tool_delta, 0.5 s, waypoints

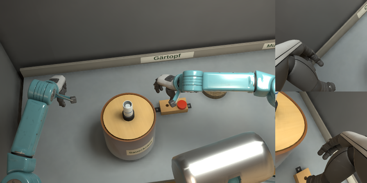R 85 1062 666, 0 100 -1, -62 1 79, 53, tips 15 13 124, 21 81 125, 4 81 126. L -290 1001 627, 0 100 0, 5 0 -100, 30, tips 16 -16 124, 16 -77 126, 6 -44 74. Base. Camera 1267, -2 84 54, 100 2 0

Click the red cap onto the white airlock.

R401491622500500520501t500500500i500500500m500500500 L500500500500500500500t500500500i500500500m500500500 B500500500
